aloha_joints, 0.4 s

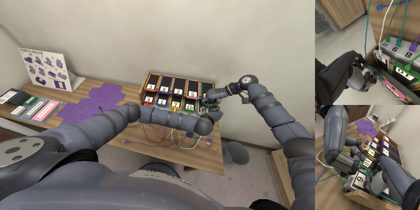R joints 52 38 -50 75 97 -82 -66, 545 -191 161, -8 5 -100, -1 100 5, 0, tips 17 37 104, 19 56 108, 6 45 63, -10 43 56, -22 42 51. L joints 51 -2 -88 92 -6 -69 -29, 512 -181 186, 95 13 -27, -1 90 43, 5, tips 18 -32 106, 18 -62 108, 6 -43 74, -10 -40 66, -22 -39 60. Torso joints 790. Base. Head 14 55. Camera 120 17 690, 56 14 -82, 24 -97 0
[0.898, -0.040, -1.541, 1.611, -0.106, -1.196, -0.511, 0.06, 0.018, -0.032, 0.106, 0.018, -0.062, 0.108, 0.006, -0.043, 0.074, -0.010, -0.040, 0.066, -0.022, -0.039, 0.060, 0.906, 0.671, -0.873, 1.305, 1.689, -1.430, -1.147, 0.00, 0.017, 0.037, 0.104, 0.019, 0.056, 0.108, 0.006, 0.045, 0.063, -0.010, 0.043, 0.056, -0.022, 0.042, 0.051, 0.790, 0.000, 0.000, 0.000, 0.241, 0.960]

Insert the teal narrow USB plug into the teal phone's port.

[0.899, -0.039, -1.541, 1.614, -0.106, -1.196, -0.511, 0.06, 0.018, -0.032, 0.107, 0.018, -0.062, 0.108, 0.006, -0.043, 0.075, -0.010, -0.040, 0.066, -0.021, -0.039, 0.059, 0.892, 0.680, -0.860, 1.313, 1.692, -1.407, -1.144, 0.00, 0.020, 0.054, 0.095, 0.023, 0.036, 0.093, 0.006, 0.045, 0.063, -0.010, 0.043, 0.056, -0.021, 0.042, 0.052, 0.789, 0.000, 0.000, 0.000, 0.243, 0.959]
